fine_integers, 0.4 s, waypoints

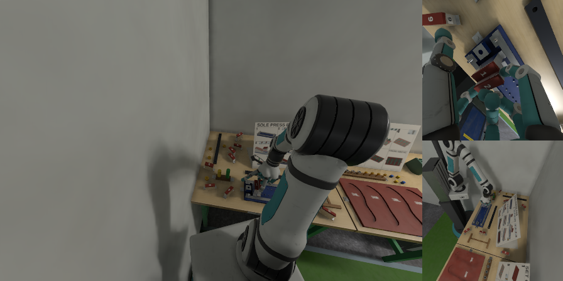R 329 -187 885, -19 17 -97, -41 -91 -8, 80, tips 0 -107 138, 34 -11 148, -9 -12 117, 13 -18 91, -34 -11 148. Base. Camera 22 167 1574, 70 -16 -69, -23 -97 0
32852,-18662,88535,-29321,6204,3374,8010,0,-10733,13815,3427,-1052,14786,-875,-1235,11705,1254,-1770,9052,-3376,-1136,14838,0,0,0

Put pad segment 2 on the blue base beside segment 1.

33047,-18707,87935,-29440,6615,4119,8127,0,-10697,13863,1937,-920,14304,-1018,-1424,11300,1208,-1674,9411,-1868,-929,14320,-14,-6,0
